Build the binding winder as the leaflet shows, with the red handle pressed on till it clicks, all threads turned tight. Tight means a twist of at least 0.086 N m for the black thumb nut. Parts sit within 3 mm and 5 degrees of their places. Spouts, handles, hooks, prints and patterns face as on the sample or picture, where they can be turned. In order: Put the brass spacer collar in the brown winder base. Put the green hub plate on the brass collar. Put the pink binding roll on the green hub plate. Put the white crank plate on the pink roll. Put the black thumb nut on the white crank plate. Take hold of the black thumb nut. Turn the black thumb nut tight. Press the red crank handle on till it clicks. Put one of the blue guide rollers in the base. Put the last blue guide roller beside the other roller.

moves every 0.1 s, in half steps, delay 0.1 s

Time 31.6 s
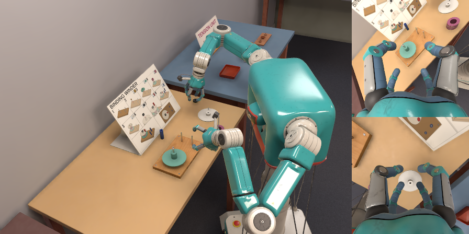C539 R505774628477597501558512581044t500472623i529500623m500529623r471500624e549723693 L509752524458561568569473567077t500546623i545500623m500455623r455500623e547764433

R535492602503518497500 L526550597487492473500
R535492602503518499500 L529550595487490473500e444512609
R535492602503516497500 L533552595486488475500e457516614
R532492597503516497500 L536552594485488477500
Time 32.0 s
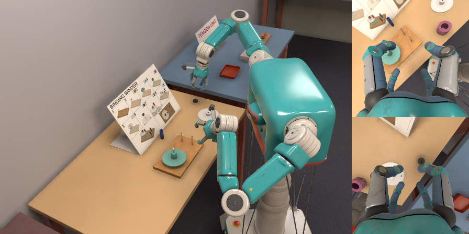C539 R512773651480598506568509572044t500472623i529500623m500529623r471500624e572707698 L514764545468574559559467574078t500546623i546500623m500454623r454500623e533765454

R525492577503512499500 L538550595485488479500
R518494552503508499500 L540550594484486481500
R509496525 L540550594483484483500
R503498508500502500500 L540550594483484483500e493484609
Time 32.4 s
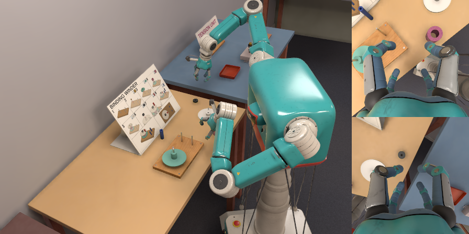C539 R518772667483598510575507566044t500472623i529500623m500529623r471500624e587695695 L522776565475585547546467583078t500546623i546500623m500454623r454500623e527767478

L541548592483484484500e499480605
L539546585484484487500
L532536566487486490500
L523524546491490494500e511490554
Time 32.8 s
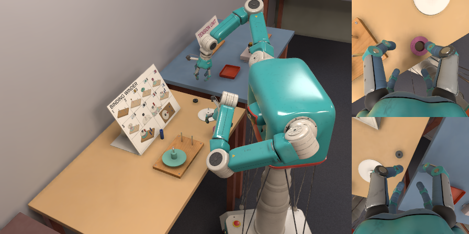C539 R518773668483598510575507566044t500472623i529500623m500529623r471500624e587694695 L530788585481592533531474591078t500546623i546500623m500454623r454500623e527764501

L510510523e503488525
L503502508499500497500
hold
L501496498500500500500
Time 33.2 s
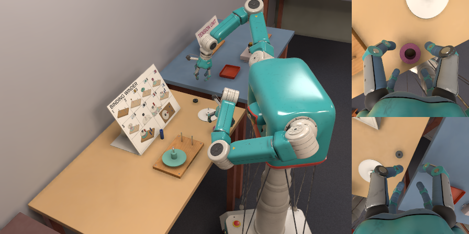C539 R518772668483598510575507566044t500472623i529500623m500529623r471500624e587694695 L533791591482594528526477594078t500546623i546500623m500454623r454500623e528762509

L500500500t500496500i496500500m500504500r504500500
L495514507t500495500i495500500m500505500r505500500
L491530512t500495500i495500500m500505500r505500500
L494534509t500495500i495500500m500505500r505500500
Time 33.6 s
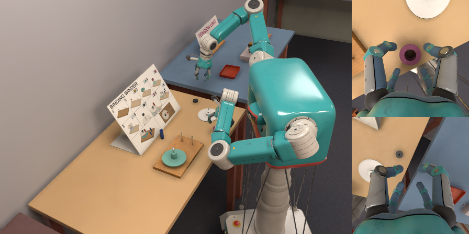C539 R518772668483598510575507566044t500472623i529500623m500529623r471500624e587694695 L532794592482594528526477594071t500542623i543500623m500457623r457500623e528763509

L499534502t500495500i495500500m500505500r505500500
L500532500t500495500i495500500m500505500r505500500
L500530500t500495500i495500500m500505500r505500500
L500518500t500494500i495500500m500505500r505500500
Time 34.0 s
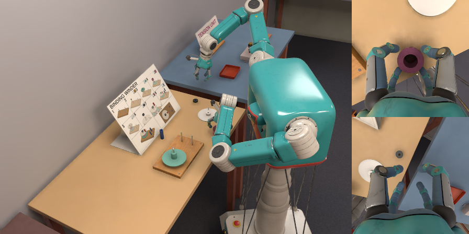C539 R518772668483598510575507566044t500472623i529500623m500529623r471500624e587694695 L532801593482594528526477594060t500536623i537500623m500463623r463500623e530765508

Lt500494500i495500500m500505500r505500500
Lt500494500i495500500m500505500r505500500
Lt500499500i495500500m500505500r505500500
Li495500500m500499500r499500500
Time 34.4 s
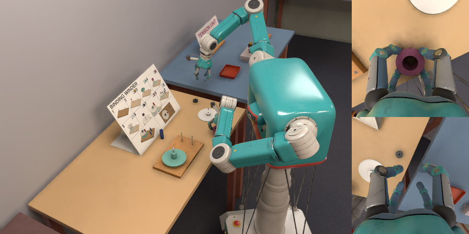C539 R518772668483598510575507566044t500472623i529500623m500529623r471500624e587694695 L532803593483594528526477594050t500531624i532500623m500467623r467500623e530766508

Lt500496499i497500499m500503499r503500499
Lt500490497i492500497m500510497r510500497
Lt500486496i486500495m500517495r518500495
Lt500487495i484500494m500519494r519500494
Lr518500494
